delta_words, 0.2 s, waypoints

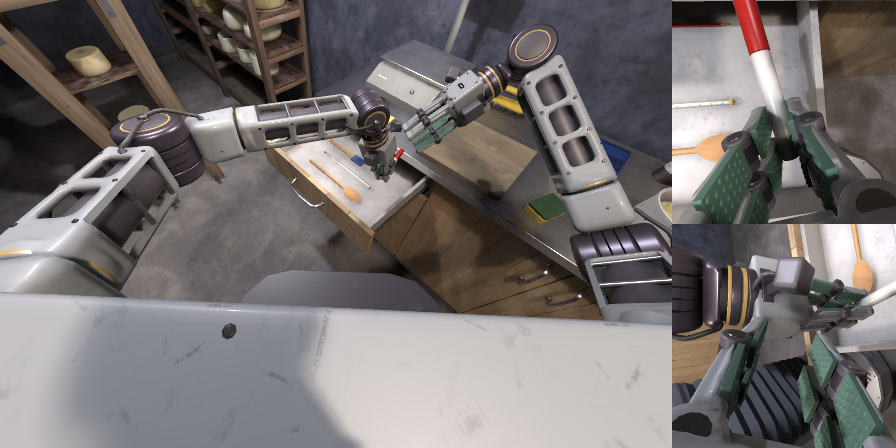R 194 359 458, -74 66 -15, 66 75 6, 40. L 148 513 488, 34 93 13, 79 -21 -58, 15. Camera 695, 0 86 51, 100 0 0

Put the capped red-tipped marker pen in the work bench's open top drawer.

R right 0 L right 9 down 27 away 11 tipnear 4 ccw 4 tipleft 3 close 15
